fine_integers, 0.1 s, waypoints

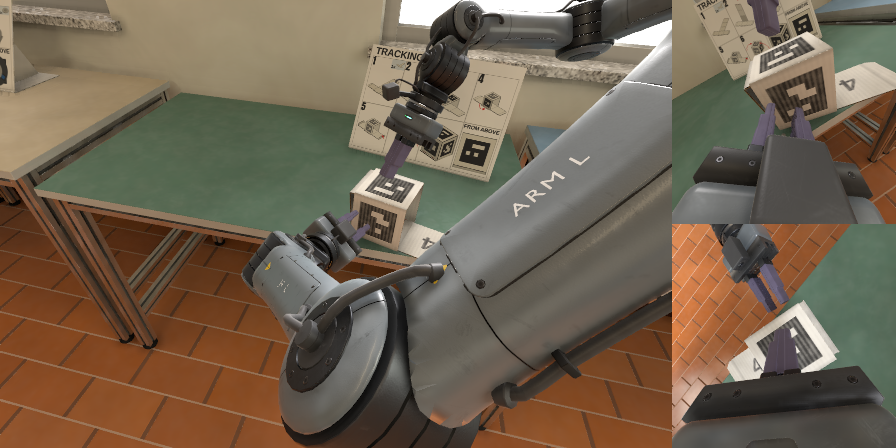R 438 42 158, 7 49 -87, 99 -14 0, 0. L 437 126 68, 22 -95 -24, -86 -7 -51, 26. Base. Camera 92 550 535, 52 -55 -65, -70 -71 4
43782,4232,15820,-20724,-18022,-5509,0,43737,12644,6783,12622,-17479,15640,2600,0,0,0

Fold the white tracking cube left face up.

39192,3084,15814,-19401,-19251,-5136,40,36831,11799,4124,9860,-20317,19531,2600,5,-4,-2
